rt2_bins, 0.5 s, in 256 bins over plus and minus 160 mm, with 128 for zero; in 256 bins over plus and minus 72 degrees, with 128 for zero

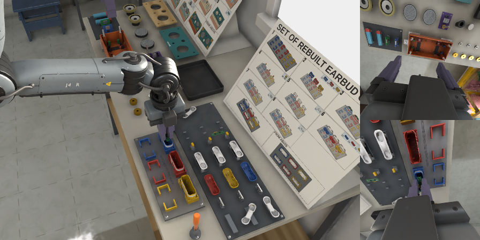R 265 -218 819, 0 0 -100, -100 0 0, 11. L 240 270 945, 0 0 -100, 0 -100 0, 94. Base. Camera 87 -785 1552, 24 61 -75, 93 -36 0

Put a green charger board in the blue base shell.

0 128 128 124 128 128 128 184 128 128 128 128 128 128 0 128 128 128
